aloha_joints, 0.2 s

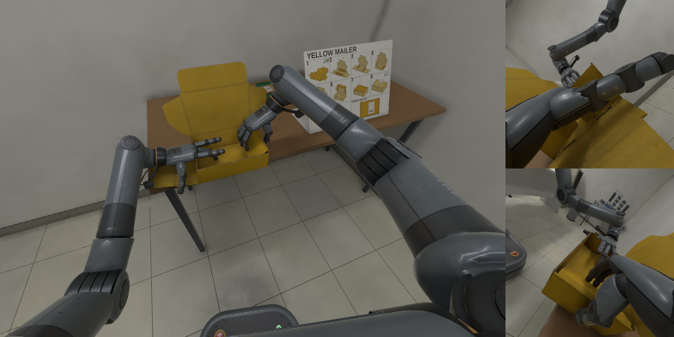R joints 63 33 -41 62 99 -86 -69, 641 -82 801, -1 7 -100, -21 97 7, 53, tips 17 12 123, 27 81 124, 6 82 125, -16 81 121. L joints 24 14 3 86 81 -81 -71, 608 103 745, 20 -54 -82, -11 82 -57, 96, tips 123 0 32, 34 -146 93, 6 -89 130, -22 -148 93. Torso joints 507. Base. Head -7 49. Camera 125 -10 1259, 66 -8 -75, -12 -99 0
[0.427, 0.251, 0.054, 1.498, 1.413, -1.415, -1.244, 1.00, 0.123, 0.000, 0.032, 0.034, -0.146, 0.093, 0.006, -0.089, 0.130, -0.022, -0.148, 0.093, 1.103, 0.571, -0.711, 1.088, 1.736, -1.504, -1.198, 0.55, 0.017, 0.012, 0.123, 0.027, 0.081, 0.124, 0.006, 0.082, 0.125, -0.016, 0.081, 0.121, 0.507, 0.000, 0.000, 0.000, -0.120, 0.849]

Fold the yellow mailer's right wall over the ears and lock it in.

[0.422, 0.250, 0.044, 1.470, 1.403, -1.417, -1.272, 0.89, 0.123, 0.000, 0.032, 0.034, -0.148, 0.090, 0.006, -0.075, 0.129, -0.022, -0.147, 0.093, 1.107, 0.553, -0.739, 1.047, 1.700, -1.504, -1.239, 0.54, 0.017, 0.012, 0.123, 0.027, 0.081, 0.124, 0.006, 0.082, 0.125, -0.015, 0.081, 0.121, 0.506, 0.000, 0.000, -0.001, -0.120, 0.849]
